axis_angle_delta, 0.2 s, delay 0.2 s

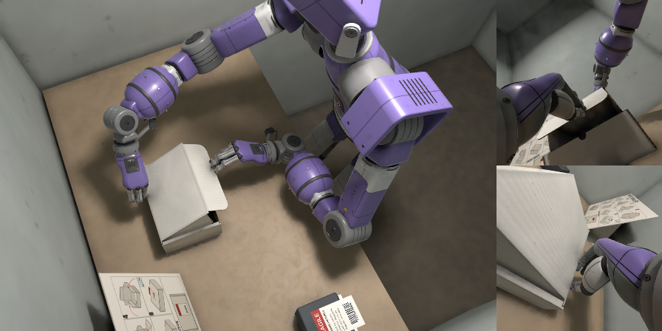R 615 -55 878, 18 0 -98, 7 100 1, 24, tips 15 27 125, 21 66 125, 4 66 125, -13 67 122. L 395 -23 923, 92 -8 -37, -37 3 -93, 0, tips 13 -42 125, 21 -50 126, 4 -53 125, -12 -50 121. Base. Camera 548 551 2092, -18 -41 -90, -91 41 0

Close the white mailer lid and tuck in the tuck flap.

right position: -0.2 0.0 -0.1; rotation: -0.18 0.37 0.91 0.4; gripper: 2.4; thumb: 0.1 0.0 0.0; index: 0.1 0.0 0.1; middle: 0.0 -0.1 0.0
left position: 2.3 0.0 -0.6; rotation: 0.00 0.93 0.38 1.4; gripper: 0.0; thumb: 0.2 -0.9 -0.3; index: -0.1 0.4 -0.2; middle: 0.0 0.0 0.0; ring: -0.1 0.1 0.0
base: 0.0 0.0 0.0
